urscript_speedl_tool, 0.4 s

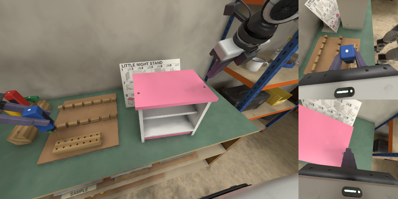R 250 228 388, 1 88 48, 95 -17 28, 0. L -404 344 259, 60 72 33, 48 0 -87, 42. Base. Head -15 43. Camera 585, 0 69 73, 100 0 0

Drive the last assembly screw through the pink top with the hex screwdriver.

speedl(in_tool([0.000, 0.000, 0.000, 0.00, 0.00, 0.00]), a=5) # right
rq_move(255) # right
speedl(in_tool([-0.009, -0.001, 0.010, 0.00, 0.00, 0.00]), a=5) # left
rq_move(192) # left
set_base([0.000, 0.000, 0.000])
set_head([0.00, 0.00])
